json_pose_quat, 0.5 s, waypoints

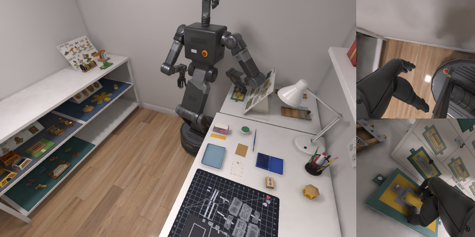R 158 -290 770, -6 -2 -100, 25 -97 0, 20, tips 17 22 106, 17 70 107, 6 44 69, -10 41 62, -21 40 56. L 68 298 688, -29 -45 -85, -34 -78 53, 96, tips 15 12 123, 21 -106 124, 4 -106 125, -13 -107 122, -28 -104 102. Base. Camera -1214 -748 1710, 55 50 -67, 63 -77 -6
{"right": {"position": [0.158, -0.290, 0.770], "rotation": [0.004, 0.992, 0.124, -0.032], "gripper": 0.020, "thumb": [0.017, 0.022, 0.106], "index": [0.017, 0.070, 0.107], "middle": [0.006, 0.044, 0.069], "ring": [-0.010, 0.041, 0.062], "little": [-0.021, 0.040, 0.056]}, "left": {"position": [0.068, 0.298, 0.688], "rotation": [0.260, 0.938, -0.208, -0.098], "gripper": 0.096, "thumb": [0.015, 0.012, 0.123], "index": [0.021, -0.106, 0.124], "middle": [0.004, -0.106, 0.125], "ring": [-0.013, -0.107, 0.122], "little": [-0.028, -0.104, 0.102]}, "base": [0.000, 0.000, 0.000]}

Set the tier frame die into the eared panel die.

{"right": {"rotation": [0.008, 0.991, 0.129, -0.032], "gripper": 0.026, "thumb": [0.017, 0.018, 0.106], "index": [0.016, 0.075, 0.107]}, "left": {"position": [0.069, 0.298, 0.688]}, "base": [0.001, 0.000, 0.000]}
